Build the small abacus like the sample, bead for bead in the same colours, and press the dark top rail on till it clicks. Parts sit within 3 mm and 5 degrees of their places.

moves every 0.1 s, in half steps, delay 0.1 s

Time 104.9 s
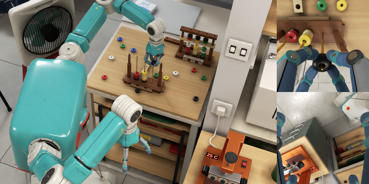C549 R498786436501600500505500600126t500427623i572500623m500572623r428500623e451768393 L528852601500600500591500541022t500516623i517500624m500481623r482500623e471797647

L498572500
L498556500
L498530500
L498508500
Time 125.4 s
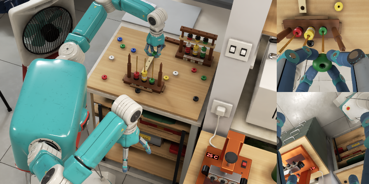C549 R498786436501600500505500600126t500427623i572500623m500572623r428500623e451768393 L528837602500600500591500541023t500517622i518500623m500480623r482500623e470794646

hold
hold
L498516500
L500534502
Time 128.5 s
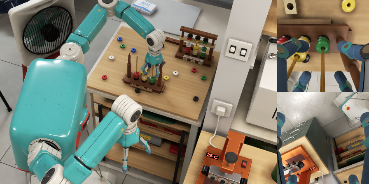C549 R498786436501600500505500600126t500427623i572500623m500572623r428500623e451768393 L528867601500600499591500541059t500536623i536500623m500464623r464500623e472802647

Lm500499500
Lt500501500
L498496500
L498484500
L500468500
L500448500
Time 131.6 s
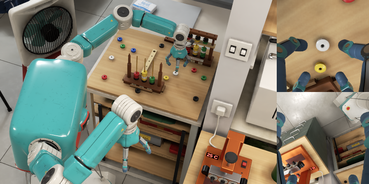C549 R498786436501600500505500600126t500427623i572500623m500572623r428500623e451768393 L560877622500600500599500490061t500537623i537500623m500463623r463500623e489814638

L498546500t500496500i495500500m500505500r505500500
L498542500t500496500i495500500m500505500r505500500e504512497
L498534500t500496500i495500500r505500500
L498522500t500496500i495500500m500505500r505500500
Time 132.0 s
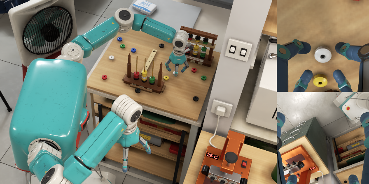C549 R498786436501600500505500600126t500427623i572500623m500572623r428500623e451768393 L560888622500600500599500489050t500532623i531500623m500469623r469500623e490818637

L498512500t500496500i495500500m500505500r505500500
L498504500t500496500i495500500r505500500
L498502500t500496500i495500500m500505500r505500500
Lt500496500i495500500m500505500r505500500
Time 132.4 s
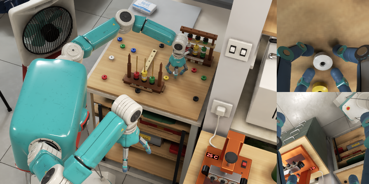C549 R498786436501600500505500600126t500427623i572500623m500572623r428500623e451768393 L560892622500600500599500489040t500527623i526500623m500474623r474500623e491819637

Lt500496500i495500500r505500500
Lt500496500i495500500m500505500r505500500
Lt500496500i495500500m500505500r505500500
Lt500496500i495500500m500505500r505500500
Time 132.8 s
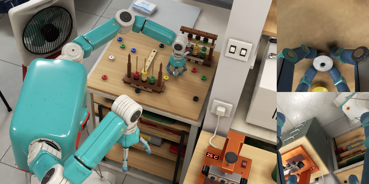C549 R498786436501600500505500600126t500427623i572500623m500572623r428500623e451768393 L560892622500600500599500489030t500522623i520500623m500479623r480500623e491819637

Lt500496500i495500500m500505500r505500500
L498488500t500496501i500500499m500503500r500500499
L496476498t500499499i496500498m500503498r504500498
L493458495500496498500t500496498i490500496m500508496r510500496
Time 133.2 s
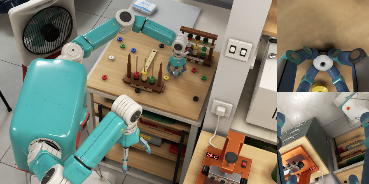C549 R498786436501600500505500600126t500427623i572500623m500572623r428500623e451768393 L559891622500600500599500489024t500519623i518500624m500482624r481500624e490819637

L487444492500494498500t500495497i489500496m500510496r511500496
L481428490500492500500i490500496m500509496r510500496
L476416483500490502500
L470408480500486500500
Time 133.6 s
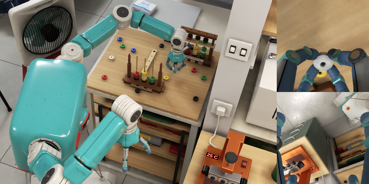C549 R498786436501600500505500600126t500427623i572500623m500572623r428500623e451768393 L557880621501600500600499493022t500519623i517500623m500483623r482500623e487813639

L467408478500484500500
L463410477500484500500
L461412475500482502500
L457416470500480502500
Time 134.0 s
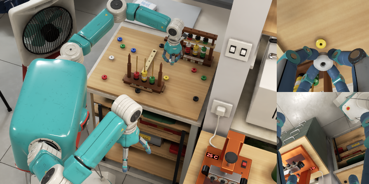C549 R498786436501600500505500600126t500427623i572500623m500572623r428500623e451768393 L550861616501600500600499504022t500519623i517500623m500483623r482500623e482805642

L454420468500478500500
L444430463500474500500
L439440460500472500500e471468506
L442456462500472502500
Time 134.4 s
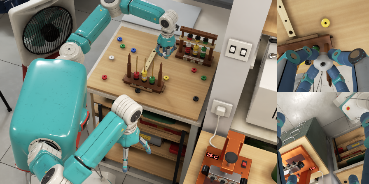C549 R498786436501600500505500600126t500427623i572500623m500572623r428500623e451768393 L540844609501600500598499521022t500519623i517500623m500483623r482500623e476798644

L450472467500476502500
L461484475500482500500
L472490482500488500500
L485492490
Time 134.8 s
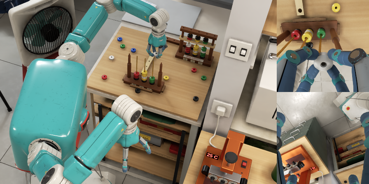C549 R498786436501600500505500600126t500427623i572500623m500572623r428500623e451768393 L529838602500600501593499538022t500519623i517500623m500483623r482500623e471794645

hold
hold
hold
L498518500
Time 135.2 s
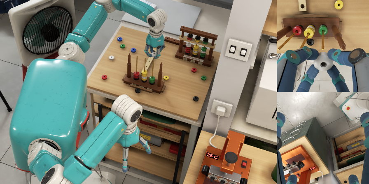C549 R498786436501600500505500600126t500427623i572500623m500572623r428500623e451768393 L528837601500600501592500540022t500519623i517500623m500483623r482500623e471794645

L498536500
L498534502
L498524500
L498518500
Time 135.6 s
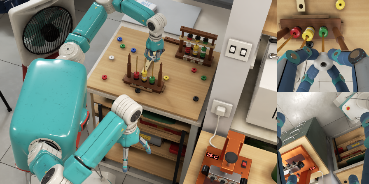C549 R498786436501600500505500600126t500427623i572500623m500572623r428500623e451768393 L528844601500600501592500540022t500519623i517500623m500483623r482500623e471796646

L498518500
L498526502
L498536500
L498556500
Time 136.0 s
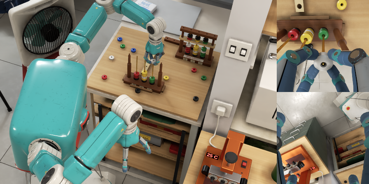C549 R498786436501600500505500600126t500427623i572500623m500572623r428500623e451768393 L527849601500600501592500540022t500519623i517500623m500483623r482500623e471797647

L498574500
L498572500
L498556500
L498528500
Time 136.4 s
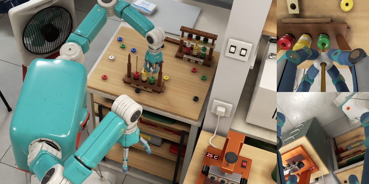C549 R498786436501600500505500600126t500427623i572500623m500572623r428500623e451768393 L527864601500600501592500540022t500519623i517500623m500483623r482500623e472801647

hold
L500498500
hold
Lt500496498i493501497m500506497r507501497
Lt500499499i498500499m500502499r502500499
Lt500501500i501500500m500499500r499500500
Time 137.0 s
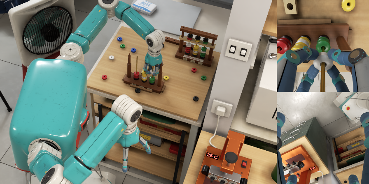C549 R498786436501600500505500600126t500427623i572500623m500572623r428500623e451768393 L528867601500600501592500540022t500519623i517500623m500483623r482500623e473803647

Lt500502500i502500500m500498500r498500500
Lt500503500i503500500m500497500r497500500
Lt500505500i504500500m500496500r496500500
Lt500512500i513500500m500487500r488500500
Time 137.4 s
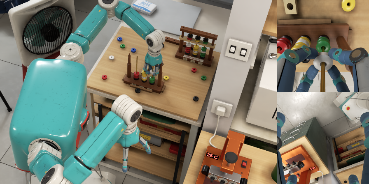C549 R498786436501600500505500600126t500427623i572500623m500572623r428500623e451768393 L528867601500600501592500540027t500521623i520500624m500481623r480500624e473803647

Lt500516501i517500500m500482500r483500500
Lt500513500m500485500
Lt500507500
hold
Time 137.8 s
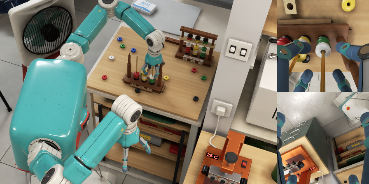C549 R498786436501600500505500600126t500427623i572500623m500572623r428500623e451768393 L528867601500600501592500540056t500535623i534500624m500466623r467500624e473803647

hold
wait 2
L498494500
L498484500
L498472500
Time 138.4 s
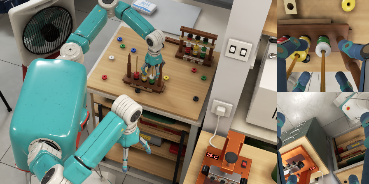C549 R498786436501600500505500600126t500427623i572500623m500572623r428500623e451768393 L527866601500600501592500540062t500538623i538500624m500463623r462500624e473803647

L500454502
L500436500e492478497
L500418500e493470493
L504406502
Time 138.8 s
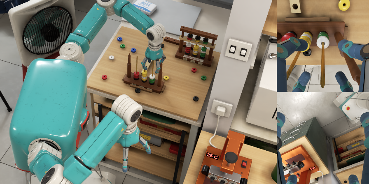C549 R498786436501600500505500600126t500427623i572500623m500572623r428500623e451768393 L528855601500600501592500540062t500538623i538500624m500463623r462500624e471800647

L525408513
L547422524500504500500
L568446535500508500500
L579468542500508500500
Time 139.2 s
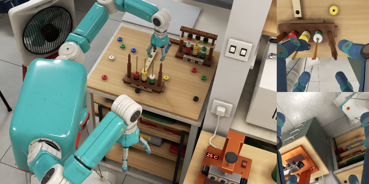C549 R498786436501600500505500600126t500427623i572500623m500572623r428500623e451768393 L535838604500600500592500538062t500538623i538500624m500463623r462500624e473795644

L585488547500508500500
L585502545500508500500
L577508542500508498500
L564508534500506498500
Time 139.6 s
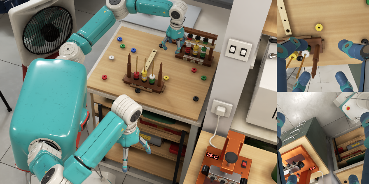C549 R498786436501600500505500600126t500427623i572500623m500572623r428500623e451768393 L553836614499600500595501532062t500538623i538500624m500463623r462500624e484796637

L547504526500504498500
L532500518500504498500
L517498510
L503498504
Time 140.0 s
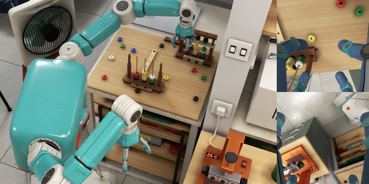C549 R498786436501600500505500600126t500427623i572500623m500572623r428500623e451768393 L563838619500600499596500529062t500538623i538500624m500463623r462500624e492799630

hold
hold
B501500500
B510500500
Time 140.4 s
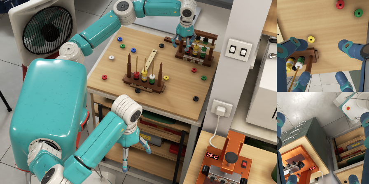C549 R498786436501600500505500600126t500427623i572500623m500572623r428500623e451768393 L563838619500600500596500529062t500538623i538500624m500463623r462500624e492799629

B524500500
B538500504
B547501507
B548501507
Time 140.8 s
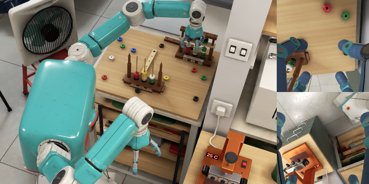C549 R509786434501600500507500600126t500427623i572500623m500572623r428500623e459768392 L577838616500600500596500528062t500538623i538500624m500463623r462500624e503799628

B541501507
B528502507
B513502507
hold
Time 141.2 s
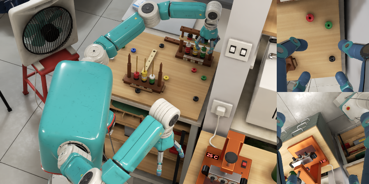C549 R525786433500600500506500600126t500427623i572500623m500572623r428500623e476768391 L591838617500600500596500529062t500538623i538500624m500463623r462500624e519799627

hold
hold
hold
hold
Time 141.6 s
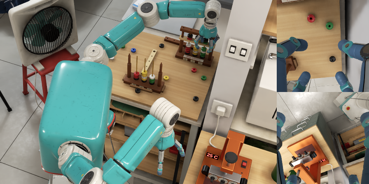C549 R525786434501600500505500600126t500427623i572500623m500572623r428500623e478768391 L590838617500600500596500529062t500538623i538500624m500463623r462500624e519799627

hold
hold
hold
L502520498 B500500500
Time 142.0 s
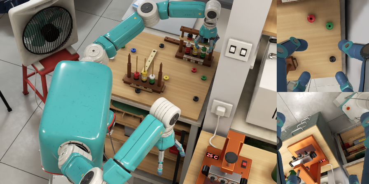C549 R525786434501600500505500600126t500427623i572500623m500572623r428500623e478768391 L590838617500600500596500529062t500538623i538500624m500463623r462500624e519799627

L504544499
L510566497
L512580498
L513592494
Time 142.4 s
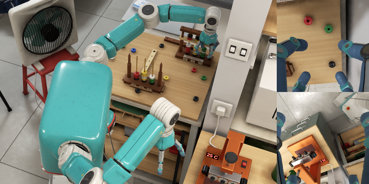C549 R525786434501600500505500600126t500427623i572500623m500572623r428500623e478768391 L592849617500600500596500529062t500538623i538500624m500463623r462500624e520802628

L515596496
L512588498500502500500
L510574497
L508554497
